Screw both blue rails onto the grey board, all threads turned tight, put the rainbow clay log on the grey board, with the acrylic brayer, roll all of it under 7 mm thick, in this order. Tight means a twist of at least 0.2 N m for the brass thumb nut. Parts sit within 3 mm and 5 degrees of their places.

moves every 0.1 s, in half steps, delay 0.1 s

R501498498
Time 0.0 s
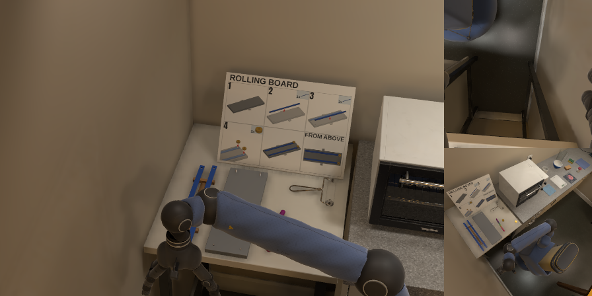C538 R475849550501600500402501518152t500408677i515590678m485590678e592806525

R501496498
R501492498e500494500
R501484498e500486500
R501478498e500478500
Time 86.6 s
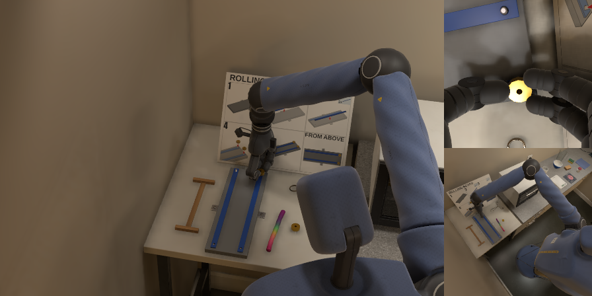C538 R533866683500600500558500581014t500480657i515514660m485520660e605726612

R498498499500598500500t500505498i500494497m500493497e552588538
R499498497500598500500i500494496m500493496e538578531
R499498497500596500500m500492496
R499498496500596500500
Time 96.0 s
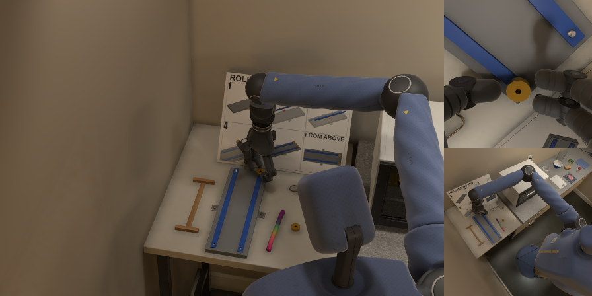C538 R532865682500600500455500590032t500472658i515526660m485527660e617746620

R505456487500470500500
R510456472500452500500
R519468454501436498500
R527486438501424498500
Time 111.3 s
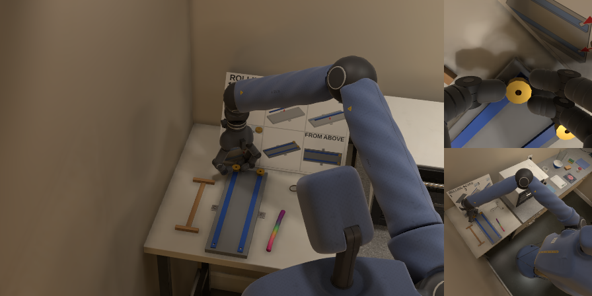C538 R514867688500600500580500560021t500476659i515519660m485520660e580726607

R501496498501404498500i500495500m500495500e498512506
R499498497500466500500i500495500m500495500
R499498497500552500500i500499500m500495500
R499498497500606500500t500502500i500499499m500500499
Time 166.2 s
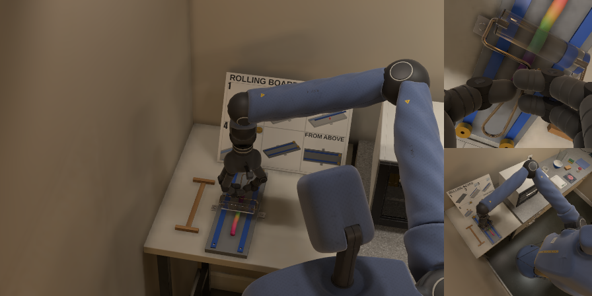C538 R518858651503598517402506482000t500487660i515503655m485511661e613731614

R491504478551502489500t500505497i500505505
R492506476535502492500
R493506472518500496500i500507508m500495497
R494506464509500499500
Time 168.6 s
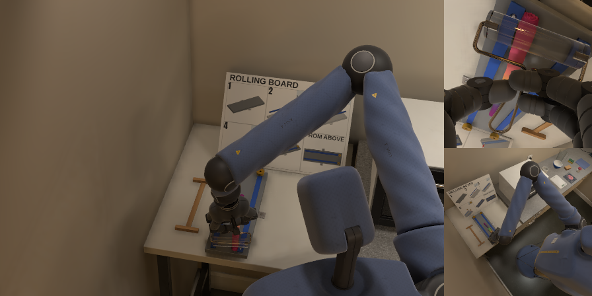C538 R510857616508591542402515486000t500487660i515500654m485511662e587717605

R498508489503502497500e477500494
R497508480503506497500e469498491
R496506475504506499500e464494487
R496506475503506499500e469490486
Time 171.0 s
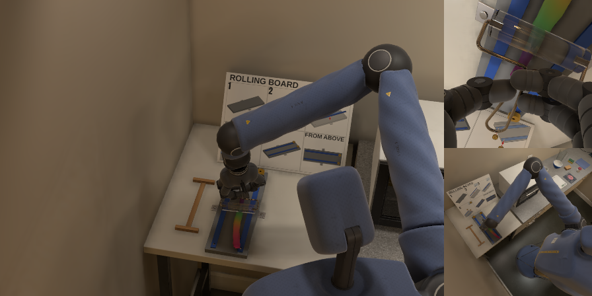C538 R518857653509590542402516486000t500487660i515502655m485510662e600719608

R508502537
R507502539
R510502538
R510502538
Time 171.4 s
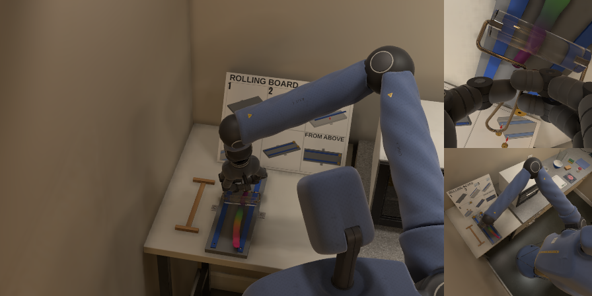C538 R519857661509590542402516486000t500487660i515502654m485510662e602720609

R508502537e502510505
R507502539e500510506
R508502537e500512506
R508504537e502514507
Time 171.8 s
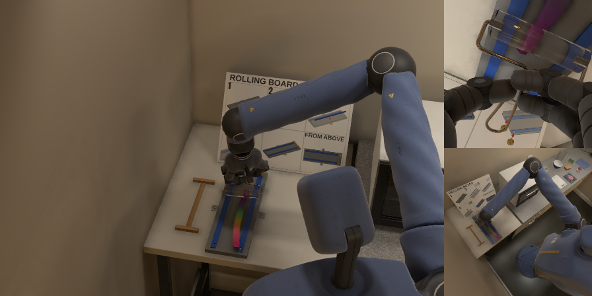C538 R521856669509590542402516486000t500487660i515502654m485510662e603722610

R508504537m500494495e502516507
R507502539e504516508
R508502537e499516508
R508500537e502514507
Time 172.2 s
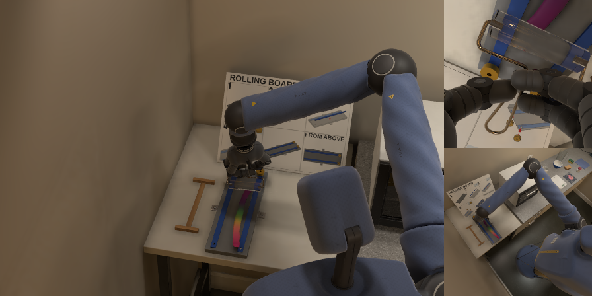C538 R523857678509590542402516486000t500487660i515503655m485511661e604724611

R507500532e502514507
R507500528e502514507
R503500516e500512506
R501502504e499508504
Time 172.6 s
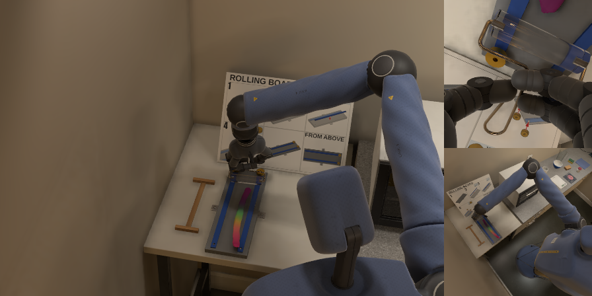C538 R525857684509590542402516486000t500487660i515503655m485511661e604725611

R499502497
hold
R499500497500500500500
R500498500486500503500
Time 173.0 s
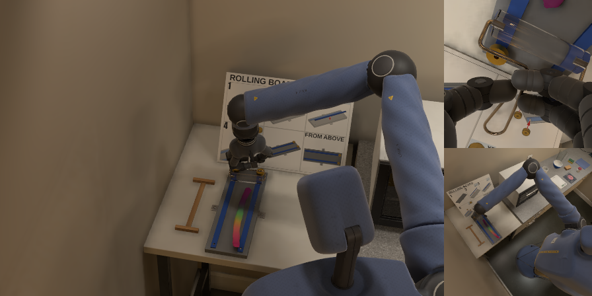C538 R525857684509590542402516486000t500487659i515503655m485511661e604725611

R499492502472500507500
R501474504465500508500
R497458497468500507500
R487458461479500505500e506490496
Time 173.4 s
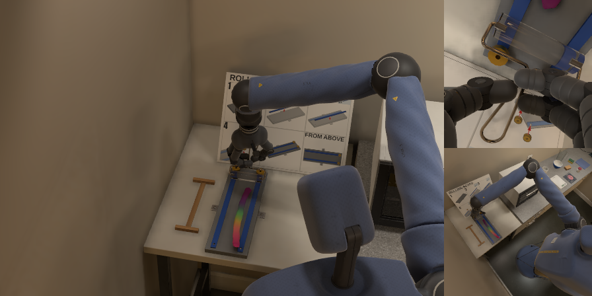C538 R525853685504598521402508483000t500488659i515506659m485511661e608727612

R479474422e510480491
R476492397e511484493
R474502390e508492496
R474508390e501494496
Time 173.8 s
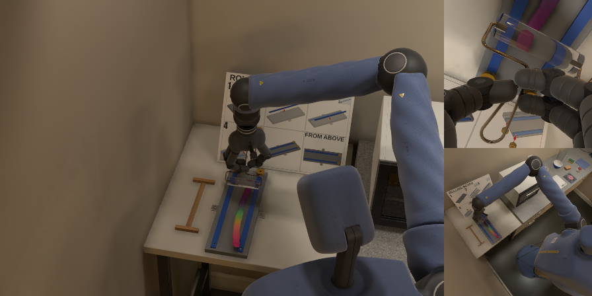C538 R521850669503598518402507483000t500488659i515506659m485511661e610723611

R473510392e497496497
R475508399e492498499
R477508411e489500500
R487518448504500499500e484506503
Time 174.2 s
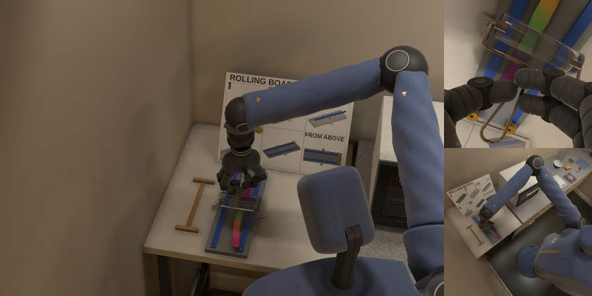C538 R517852648503598519402507483000t500488659i515506659m485511661e610721609

R495528483514500497500
R500522500528500493500
R500512500538500490500
R500504506535500492500
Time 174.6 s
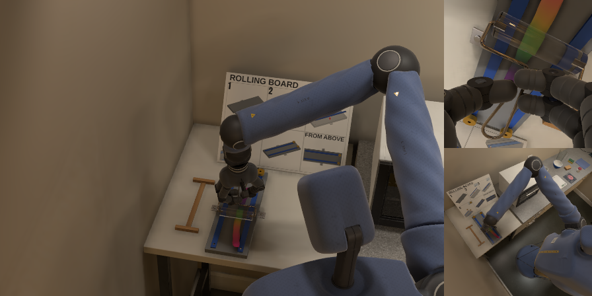C538 R516857645507593535402513485000t500487659i515505656m485510661e601719608

R502504518524498494500
R508504531
R512506536e501508504
R512504538e503508503
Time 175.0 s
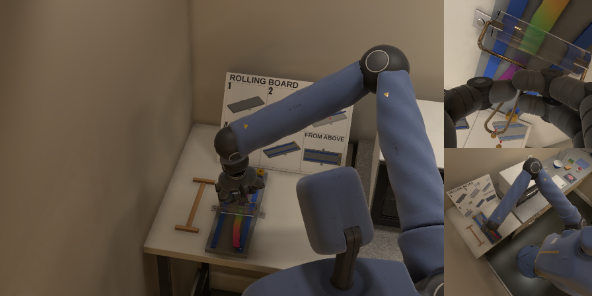C538 R517857650509590544402517486000t500487660i515503654m485510661e599719608

R510504538e504510506
R508504537
R508502537
R507502539
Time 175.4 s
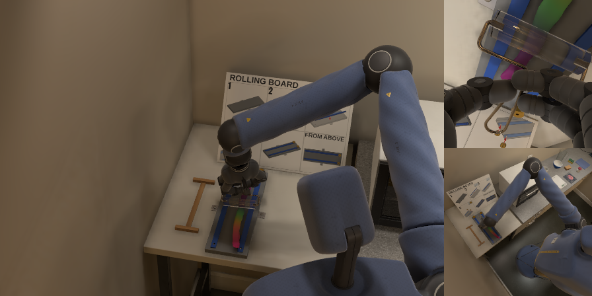C538 R519857658509590544402517486000t500487660i515503654m485510661e600720608

R510502538
R510504538
R508504537
R508502537e499510504
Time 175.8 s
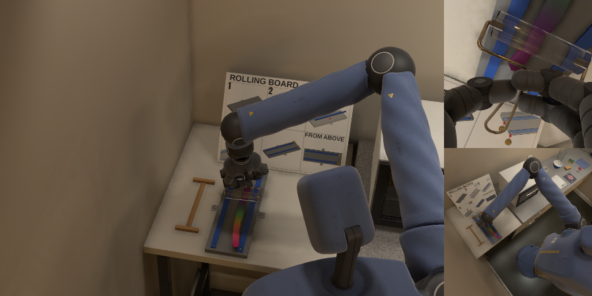C538 R521857666509590544402517486000t500487660i515503654m485511661e603722610

R508502537
R508502537
R510504538
R509504539
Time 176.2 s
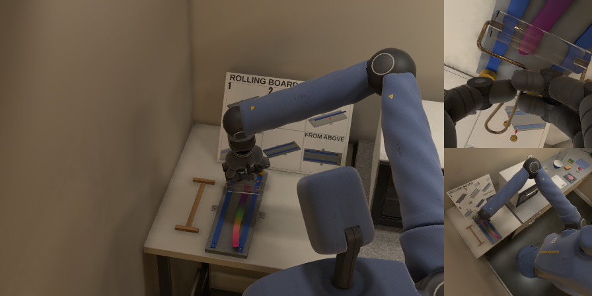C538 R522857674509590544402517486000t500487660i515503654m485511661e603723610

R507502539e511532517
R508502537e518542521
R508502535e517538519
R509502533e507524511
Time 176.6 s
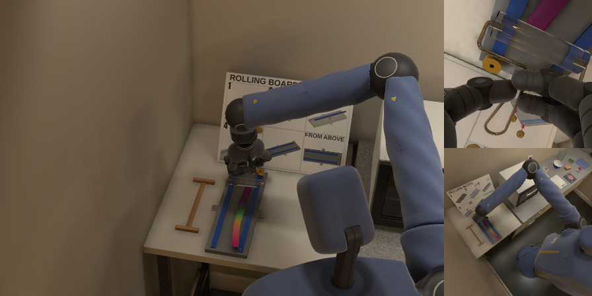C538 R524857681509590544402517486000t500487659i515503655m485511661e606727612

R506502530
R504502518
hold
hold
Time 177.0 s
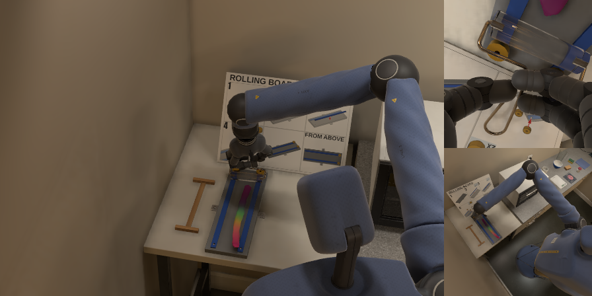C538 R525857686509589544402517486000t500487659i515503655m485511661e607730614

hold
hold
R502498501489500502500
R502492505475500506500
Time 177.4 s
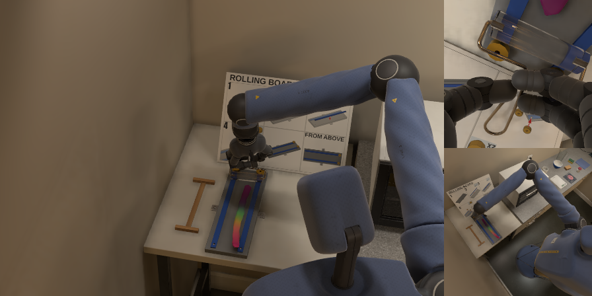C538 R525857686509591541402516485000t500487659i515503656m485511661e608730614

R504480508463500508500
R499468497461500509500
R489464460474500507500e507494498
R480472420
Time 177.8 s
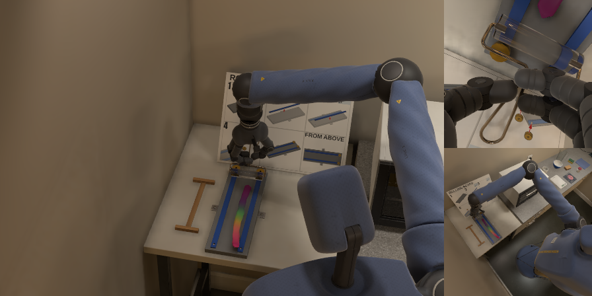C538 R525853684503598519402507483000t500488659i515506659m485511661e611731614

R475484395
R473492388e506488496
R473498388e499490496
R471500387e495490496
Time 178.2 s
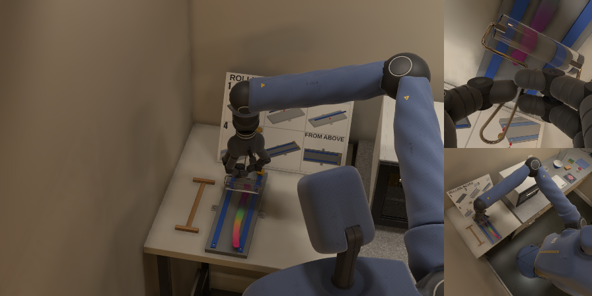C538 R520851661503598519402507483000t500488659i515506659m485511661e613727613

R473500388e493492495
R474496386e489492496
R474498386e484496496
R471498387e475496497
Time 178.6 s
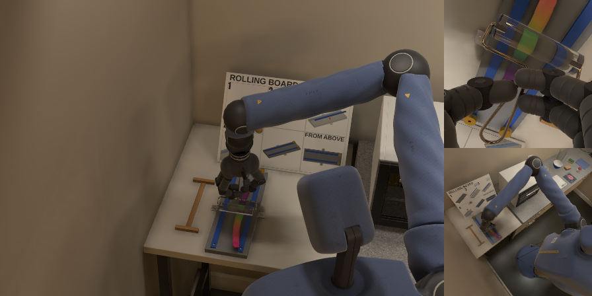C538 R515851638503598519402506483000t500488659i515506659m485511661e611724611

R472500385e474496497
R473498388e470494495
R475498393e467496497
R476498402e465496496
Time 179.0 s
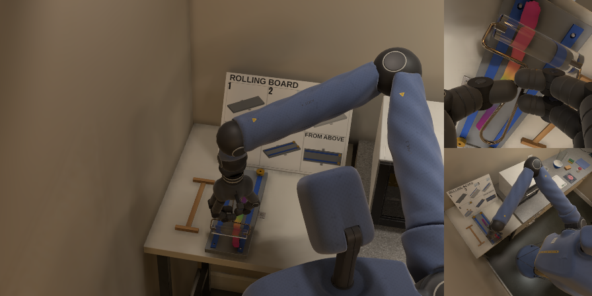C538 R510851615503598519402506483000t500488659i515506659m485511661e605722610

R481498425e471500498
R485498448e481502499
R493498474e491504501
Re499504502
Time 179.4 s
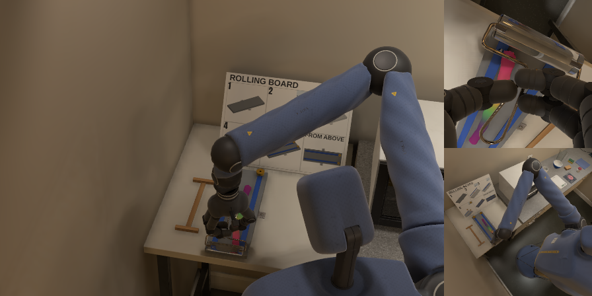C538 R507851603503598519402507483000t500488659i515506659m485511661e599721609

hold
hold
R507498515497500501500
R516500531
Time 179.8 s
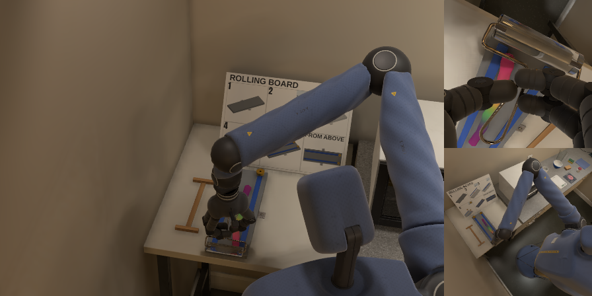C538 R508851605503598518402506483000t500488659i515506659m485511661e601721609

R524504541
R522508538
R513514524
R500518506
